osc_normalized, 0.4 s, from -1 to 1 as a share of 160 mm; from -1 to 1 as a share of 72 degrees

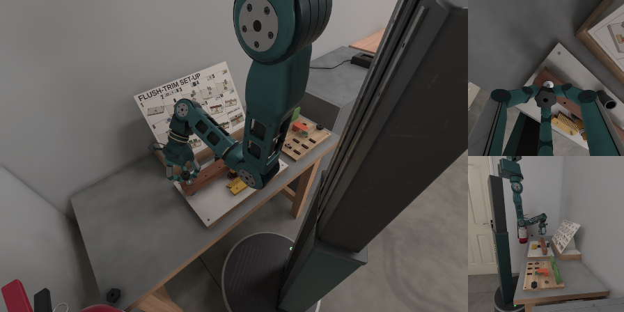R 370 -31 121, 1 1 -100, -35 -93 -1, 27, tips 0 -22 152, 18 10 152, -19 11 152. Base. Camera 17 343 709, 27 -63 -72, -94 -35 -5

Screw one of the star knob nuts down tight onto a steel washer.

[-0.008, -0.029, -0.031, -0.003, 0.000, 0.010, 0.84, 0.000, -0.030, 0.018, 0.037, 0.018, 0.024, -0.036, 0.018, 0.030, 0.000, 0.000, 0.000]
